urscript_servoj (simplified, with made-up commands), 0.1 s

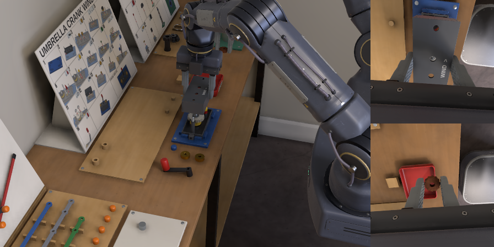R joints 18 32 5 89 -27 56 -91, 494 -353 110, 0 0 -100, -100 -3 0, 26. L joints -28 62 14 68 -32 67 -35, 500 -103 110, 0 0 -100, -100 -4 0, 57. Torso joints 464. Base. Camera 147 1218 1010, 23 -77 -59, -96 -29 1
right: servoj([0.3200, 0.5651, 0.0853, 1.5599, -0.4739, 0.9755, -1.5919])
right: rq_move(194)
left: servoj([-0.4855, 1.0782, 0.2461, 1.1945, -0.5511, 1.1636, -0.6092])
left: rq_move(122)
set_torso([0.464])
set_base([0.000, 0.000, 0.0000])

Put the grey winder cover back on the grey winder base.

right: rq_move(216)
left: servoj([-0.4759, 1.1161, 0.2315, 1.2162, -0.5657, 1.1024, -0.5978])
left: rq_move(143)
